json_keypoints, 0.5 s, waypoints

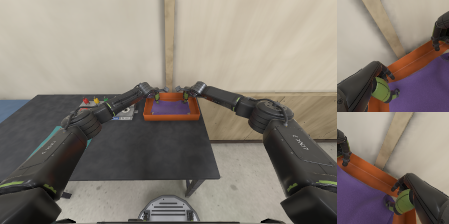R 709 -110 895, 15 15 -98, 99 1 15, 17, tips 15 25 124, 15 69 125, 7 43 73, -10 40 66, -21 39 59. L 703 68 892, 14 -15 -98, -99 1 -14, 17, tips 15 -25 124, 15 -69 126, 6 -44 74, -10 -40 66, -21 -40 59. Base. Head 0 46. Camera 106 0 1395, 69 0 -72, 0 -100 0
{"right": {"points": [691.0, -128.2, 1012.5, 690.9, -110.0, 892.5, 727.0, -109.6, 898.0], "thumb": [14.8, 24.7, 124.0], "index": [14.9, 69.0, 125.4], "middle": [6.6, 43.4, 73.2], "ring": [-9.7, 40.4, 65.8], "little": [-21.3, 39.3, 59.3]}, "left": {"points": [686.3, 86.8, 1009.5, 684.7, 68.5, 889.5, 721.0, 68.2, 894.6], "thumb": [14.6, -24.5, 124.1], "index": [15.0, -68.7, 125.7], "middle": [6.1, -43.6, 74.3], "ring": [-9.9, -40.4, 65.9], "little": [-21.3, -39.9, 58.7]}, "base": [0.0, 0.0, 0.000], "head": [-0.001, 0.801]}

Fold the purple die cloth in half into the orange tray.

{"right": {"points": [692.2, -127.5, 1015.7, 692.0, -109.4, 895.7, 727.9, -108.9, 901.3], "thumb": [14.8, 25.1, 124.3], "index": [14.9, 68.5, 125.4], "middle": [6.6, 43.5, 74.7], "ring": [-9.8, 40.5, 65.6], "little": [-20.8, 39.5, 59.4]}, "left": {"points": [688.8, 86.5, 1012.8, 687.1, 68.1, 892.8, 723.5, 67.8, 898.0], "thumb": [14.5, -24.7, 124.1], "index": [14.8, -68.6, 125.6], "middle": [5.7, -43.8, 73.9], "ring": [-9.9, -40.4, 65.7], "little": [-21.4, -38.9, 59.7]}, "base": [0.1, 0.0, 0.000]}
